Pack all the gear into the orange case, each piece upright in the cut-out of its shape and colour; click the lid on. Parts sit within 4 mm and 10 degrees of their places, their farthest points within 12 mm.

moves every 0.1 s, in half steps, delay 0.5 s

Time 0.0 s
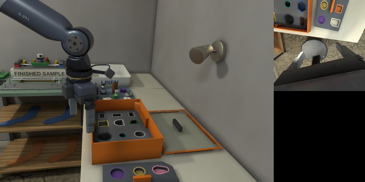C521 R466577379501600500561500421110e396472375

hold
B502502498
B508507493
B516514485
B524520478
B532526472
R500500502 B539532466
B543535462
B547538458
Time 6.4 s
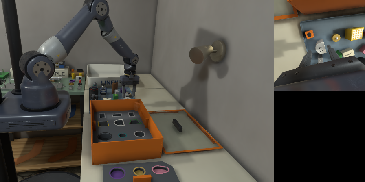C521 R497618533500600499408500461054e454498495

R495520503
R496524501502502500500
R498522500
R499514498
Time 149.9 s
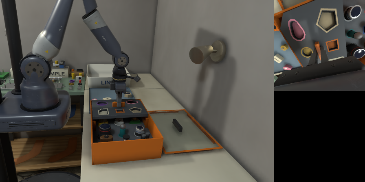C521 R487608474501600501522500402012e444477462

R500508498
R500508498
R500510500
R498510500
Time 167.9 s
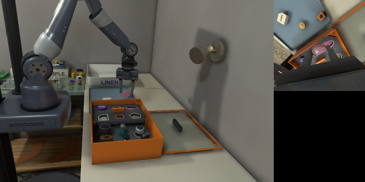C521 R495599496500600500600500493050e444479471

R503520497
R500512498
hold
hold
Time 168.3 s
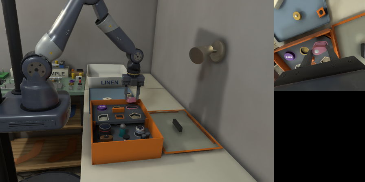C521 R503606491499600500598501518050e451483470

hold
hold
hold
R498502500
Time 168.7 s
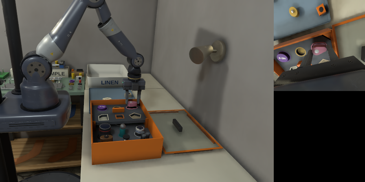C521 R503610490500600500598500521050e455486471

R497506497500498500500
R497508497
R499506498
R498506500
R498508500
R500508500
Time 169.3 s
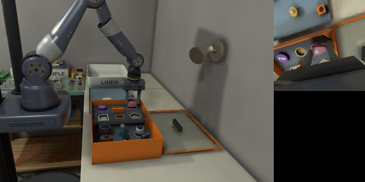C521 R503611490500600500598500521050e455486471

R500508498
R498506500
R498506500
R498506500
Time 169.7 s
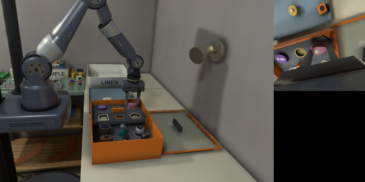C521 R503612490500600500598500522050e456487471

R499504498
hold
hold
hold
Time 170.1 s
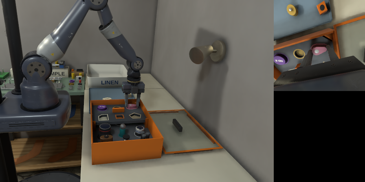C521 R503614490500600500598500522050e457488472

R500500500500500500511
hold
hold
hold
R498490500
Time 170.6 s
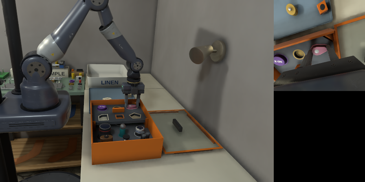C521 R503615490500600500598500522050e458488472

R498474500
R501462511500498500483
R503456530500496500500
R505464553500492500500
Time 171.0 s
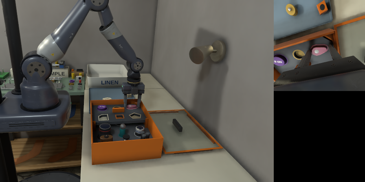C521 R503615490500600500598500522061e458488472

R511482579500488500500
R510510591500486500500
R509534587502486500500
R509552570502490500500
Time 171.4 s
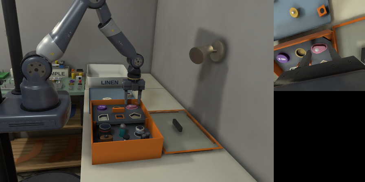C521 R503609492500600500597500523054e455486471

R507560555500492500500
R504556542500494500500
R502540525502496499500
R501524511502498499500
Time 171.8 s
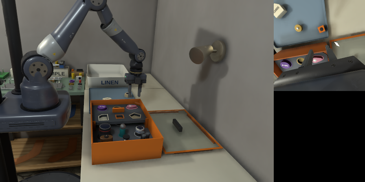C521 R505608509500600499595500532044e454488479

R499514504
R500506502
hold
hold
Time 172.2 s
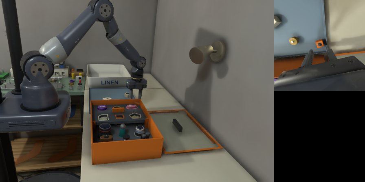C521 R507620521499600499593501537044e460499489

R499498498
hold
R499504498500498500500
R496516499
